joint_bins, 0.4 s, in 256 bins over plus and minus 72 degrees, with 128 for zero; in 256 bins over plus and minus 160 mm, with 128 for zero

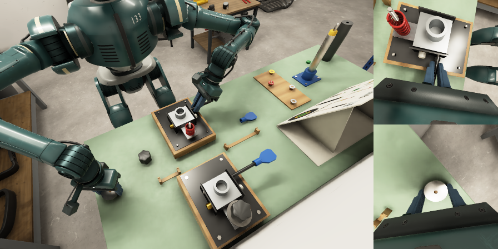R joints 107 43 -123 95 -79 68 77, 489 -239 19, 0 0 -100, -51 -86 0, 55. L joints 56 63 -59 127 94 -74 -33, 356 149 62, 0 -50 -87, -100 1 0, 9. Torso joints 242. Base. Camera 782 -88 606, -55 25 -80, 47 88 -5

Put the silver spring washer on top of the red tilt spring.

128 128 128 128 128 128 128 106 128 126 127 128 126 128 130 0 128 128 128 128
